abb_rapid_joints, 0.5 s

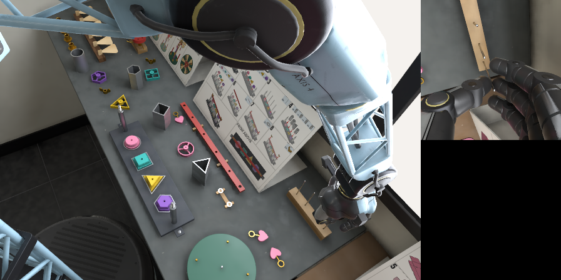R joints 89 78 16 74 -32 20 3, 223 -792 131, 9 -18 -98, 48 -86 20, 0, tips 0 -11 175, 30 7 177, 0 11 179, -30 7 177. Torso joints 875. Camera -172 -514 905, 57 9 -82, 23 -97 6
MoveAbsJ [89.3,78.2,15.7,74.5,-32.1,20.0,2.9], vmax, fine, tool0;
g_MoveTo 0.0;
Set_thumb [0.0,-10.7,175.5];
Set_index [30.3,6.5,176.7];
Set_middle [0.0,11.5,178.6];
Set_ring [-30.3,6.9,176.8];
Set_torso [874.7];

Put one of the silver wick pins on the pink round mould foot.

MoveAbsJ [89.6,75.7,15.9,76.4,-31.6,20.5,2.8], vmax, fine, tool0;
Set_thumb [0.0,-7.3,173.4];
Set_index [30.3,7.0,177.3];
Set_middle [0.0,6.3,176.5];
Set_ring [-30.3,7.3,177.3];
